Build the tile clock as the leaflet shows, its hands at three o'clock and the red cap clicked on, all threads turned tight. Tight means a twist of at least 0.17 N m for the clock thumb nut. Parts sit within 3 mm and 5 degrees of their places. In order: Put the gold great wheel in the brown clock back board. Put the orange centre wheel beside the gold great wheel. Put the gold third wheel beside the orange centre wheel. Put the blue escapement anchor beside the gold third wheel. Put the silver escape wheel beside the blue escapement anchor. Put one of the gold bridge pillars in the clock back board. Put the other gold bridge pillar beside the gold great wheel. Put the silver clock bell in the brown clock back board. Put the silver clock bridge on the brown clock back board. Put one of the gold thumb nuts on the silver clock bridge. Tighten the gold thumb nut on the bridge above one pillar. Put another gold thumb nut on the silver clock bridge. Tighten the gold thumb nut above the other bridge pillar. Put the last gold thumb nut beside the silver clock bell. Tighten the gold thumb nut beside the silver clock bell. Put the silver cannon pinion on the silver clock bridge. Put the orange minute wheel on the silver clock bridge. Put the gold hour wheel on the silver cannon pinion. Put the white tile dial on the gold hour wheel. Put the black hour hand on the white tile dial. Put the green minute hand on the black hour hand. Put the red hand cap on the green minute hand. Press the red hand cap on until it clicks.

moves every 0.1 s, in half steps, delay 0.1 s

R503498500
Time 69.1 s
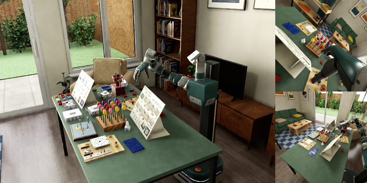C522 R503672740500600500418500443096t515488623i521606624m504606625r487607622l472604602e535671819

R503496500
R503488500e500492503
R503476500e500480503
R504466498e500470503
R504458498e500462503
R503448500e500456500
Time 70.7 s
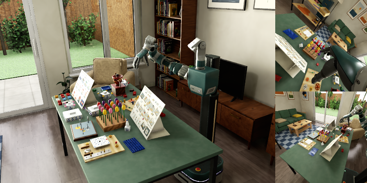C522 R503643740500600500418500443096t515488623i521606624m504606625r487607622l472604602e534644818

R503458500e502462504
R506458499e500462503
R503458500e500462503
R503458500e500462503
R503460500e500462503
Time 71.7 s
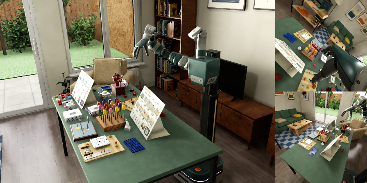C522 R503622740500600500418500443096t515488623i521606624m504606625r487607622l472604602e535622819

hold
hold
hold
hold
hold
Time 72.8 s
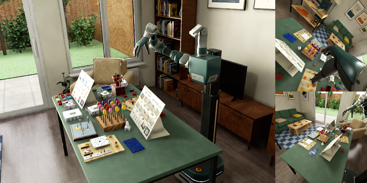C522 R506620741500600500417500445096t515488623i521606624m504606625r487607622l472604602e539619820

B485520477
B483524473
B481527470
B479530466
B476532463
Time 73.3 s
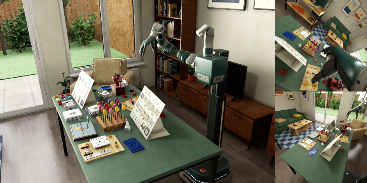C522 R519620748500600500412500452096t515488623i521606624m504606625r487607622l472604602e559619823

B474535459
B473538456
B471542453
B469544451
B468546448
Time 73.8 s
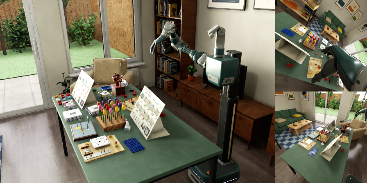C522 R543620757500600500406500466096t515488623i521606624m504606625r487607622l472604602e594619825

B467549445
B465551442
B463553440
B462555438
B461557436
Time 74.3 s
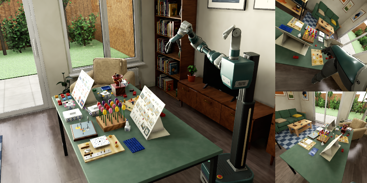C522 R576620762500600500401500486096t515488623i521606624m504606625r487607622l472604602e639619819

B460559435
B459560433
B458562431
B458563429
B457564429
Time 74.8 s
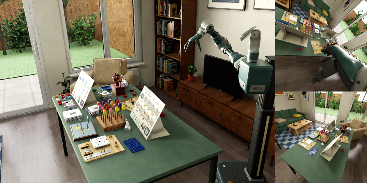C522 R616619759500600500400500509096t515488623i521606624m504606625r487607622l472604602e691619799

B457565428
B456565427
B456566427
B456566427
B456566426
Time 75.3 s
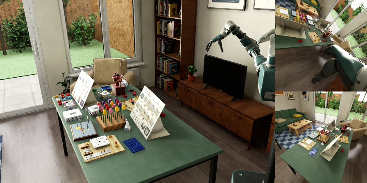C522 R658619746500600500406500535096t515488623i521606624m504606625r487607622l472604602e741619765

B456566426
B456566427
B456565427
B456565427
B457564428
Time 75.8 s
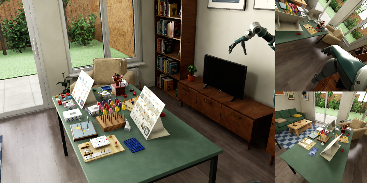C522 R695619722500600500419500559096t515488623i521606624m504606625r487607622l472604602e780619718

B458563430
B459561432
B459560433
B460559434
B461557436
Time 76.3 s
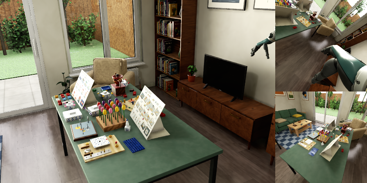C522 R723619690500600500436500577096t515488623i521606624m504606625r487607622l472604602e805619666

B462555438
B463553440
B464551442
B466549445
B468547448
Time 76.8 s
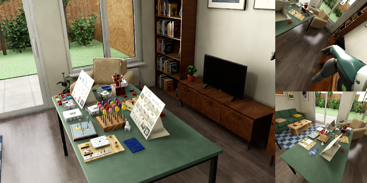C522 R741619657500600500455500589096t515488623i521606624m504606625r487607622l472604602e815619615

B469544450
B471541453
B472538456
B474536459
B476533462
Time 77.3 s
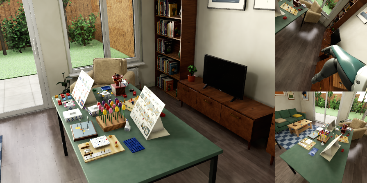C522 R750619629500600500471500596096t515488623i521606624m504606625r487607622l472604602e815619574

B479530466
B481527470
B483524473
B485520476
B487517480
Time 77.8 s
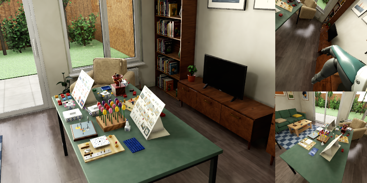C522 R753619609500600500483500599096t515488623i521606624m504606625r487607622l472604602e811619547

B489514484
B492511488
B495507491
B497504495
R498500499 B498502498
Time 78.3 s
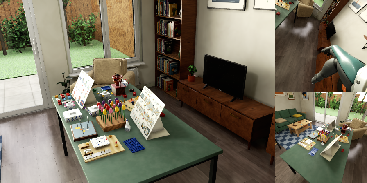C522 R753619599500600500489500599096t515488623i521606624m504606625r487607622l472604602e808619534

B498504500
B496509500
B492515499
B489520498
B486525497
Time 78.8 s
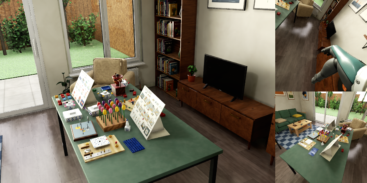C522 R751620598500600500489500599096t515488623i521606624m504606625r487607622l472604602e805619532

B484531496
B482535496
B480539496
B478543496
B476548495
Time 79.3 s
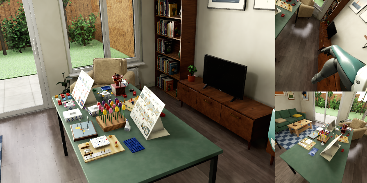C522 R737619586500600500490500600096t515488623i521606624m504606625r487607622l472604602e790619520

B474551494
B472554494
B470557494
B469560494
B468563493
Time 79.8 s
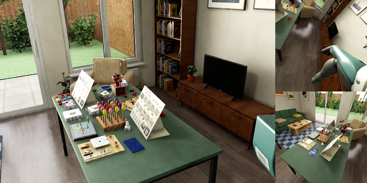C522 R713620569500600500492500600096t515488623i521606624m504606625r487607622l472604602e766619501

B467565493
B466567493
B465568493
B465568493
B465569493
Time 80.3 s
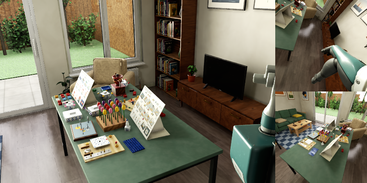C522 R683619548500600500495500600096t515488623i521606624m504606625r487607622l472604602e734619479

B465569493
B465569493
B465567493
B466566493
B466565493
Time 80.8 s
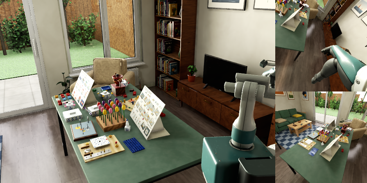C522 R651619526500600500497500600096t515488623i521606624m504606625r487607622l472604602e700619456

B467563493
B469561493
B471558494
B472555494
B473551495
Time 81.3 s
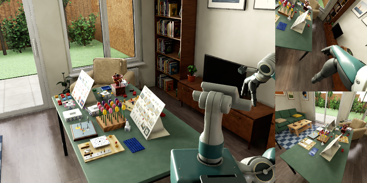C522 R622619507500600500500500600096t515488623i521606624m504606625r487607622l472604602e669619436

B475547495
B478543496
B480539496
B482535496
B484530497
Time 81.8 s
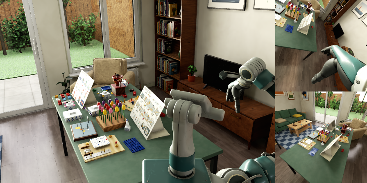C522 R600619493500600500502500600096t515488623i521606624m504606625r487607622l472604602e646619421

B487525497
B490520498
B493515498
B495510499
B497505499
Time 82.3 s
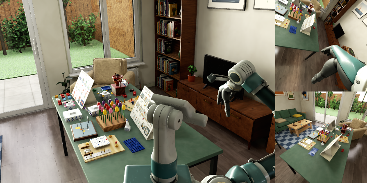C522 R588619487501600500503500600096t515488623i521606624m504606625r487607622l472604602e633620414

B499503499
B499506496
B498512491
B496519487
B495525483
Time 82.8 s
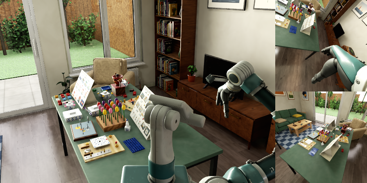C522 R587620485500600500504500600096t515488623i521606624m504606625r487607622l472604602e630619412

B494530480
B493534475
B492539472
B491544469
B491549466
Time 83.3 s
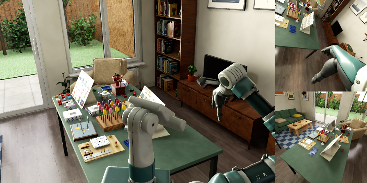C522 R578620476500600500512500599096t515488623i521606624m504606625r487607622l472604602e616619400

B490553462
B490557459
B489561457
B489564455
B488567453
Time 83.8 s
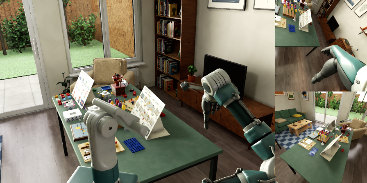C522 R562619463500600500525500597096t515488623i521606624m504606625r487607622l472604602e590619382

B488570451
B488572449
B488574448
B488575447
B487576446
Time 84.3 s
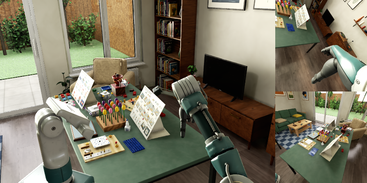C522 R539619449500600500542500591096t515488623i521606624m504606625r487607622l472604602e552619365

B487576446
B487577446
B488577446
B488576446
B487574447
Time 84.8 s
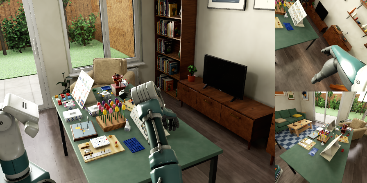C522 R512619438500600500559500581096t515488623i521606624m504606625r487607622l472604602e508619353

B487572449
B488570450
B489568452
B489565454
B489562456
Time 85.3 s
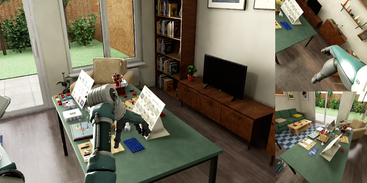C522 R485619434500600500573500568096t515488623i521606624m504606625r487607622l472604602e466619351

B489559459
B490555461
B490550464
B491545467
B492541471
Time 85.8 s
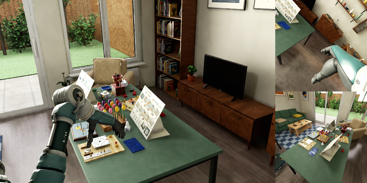C522 R463619434500600500582500557096t515488623i521606624m504606625r487607622l472604602e432619354

B493536475
B494531478
B495526482
B496520486
B497514490
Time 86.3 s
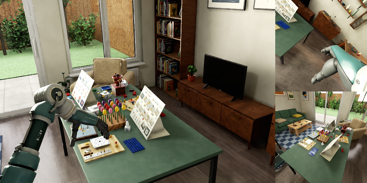C522 R450619435500600500587500549096t515488623i521606624m504606625r487607622l472604602e412619359

B498509494
hold
B501503499
B502506500
B503511500
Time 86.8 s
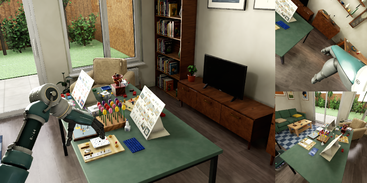C522 R447620436500600500588500547096t515488623i521606624m504606625r487607622l472604602e407619361

B505517500
B506521500
B508526500
B509530500
B510534499
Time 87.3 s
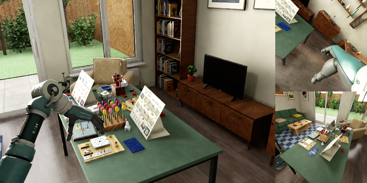C522 R445619445500600499588500548096t515488623i521606624m504606625r487607622l472604602e405619370

B511537499
B513541500
B514546500
B515549500
B516553500
